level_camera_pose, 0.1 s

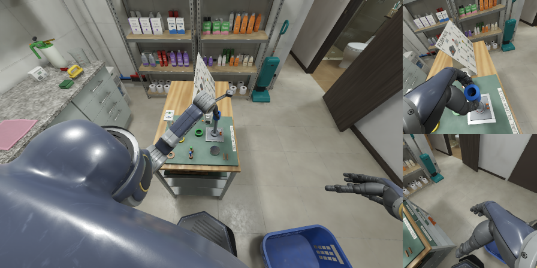R 426 426 127, -39 80 45, 90 23 37, 96, tips 15 -12 123, 21 106 124, 4 106 125, -13 107 122, -28 104 102. L 78 519 523, 38 92 7, 21 -1 -98, 35, tips 15 -19 124, 24 -69 125, 6 -69 125, -10 -42 56, -22 -42 51. Head 32 53. Camera 726, -1 80 60, 100 1 0
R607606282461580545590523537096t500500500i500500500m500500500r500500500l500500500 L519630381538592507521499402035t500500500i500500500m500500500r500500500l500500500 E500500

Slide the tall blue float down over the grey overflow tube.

L520630381538592507521499402020t502480495i498510497m500509497l501500500
